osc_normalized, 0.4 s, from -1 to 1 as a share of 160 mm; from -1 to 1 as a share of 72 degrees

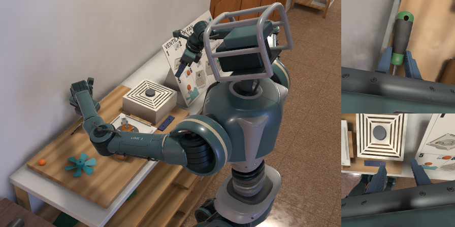R 411 -228 215, 33 13 -93, 36 -93 0, 52. L 649 70 48, 23 -35 -91, -97 -19 -18, 27. Base. Camera -382 1054 1220, 42 -65 -63, -81 -58 6

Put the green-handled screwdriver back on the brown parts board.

[0.000, 0.000, 0.000, 0.000, 0.000, 0.000, 0.05, 0.001, 0.002, 0.000, -0.001, -0.002, 0.000, 0.62, 0.000, 0.000, 0.000]
